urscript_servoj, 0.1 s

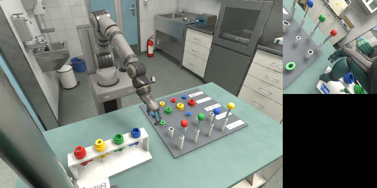R joints 4 20 14 106 -20 18 19, 551 84 129, 0 1 -100, 100 10 0, 50, tips 12 8 105, 18 71 106, 3 71 105. Torso joints 573. Base. Camera 972 -144 595, -75 32 -58, 41 91 -3
servoj([0.0662, 0.3459, 0.2490, 1.8576, -0.3407, 0.3126, 0.3383])
rq_move(96)
set_thumb([0.012, 0.008, 0.105])
set_index([0.018, 0.071, 0.106])
set_middle([0.003, 0.071, 0.105])
set_torso([0.573])
set_base([0.000, 0.000, 0.0000])

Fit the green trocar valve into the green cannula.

servoj([-0.1114, 0.3765, 0.1708, 1.9484, -0.4473, 0.1883, 0.4444])
rq_move(95)
set_base([0.000, 0.000, 0.0002])
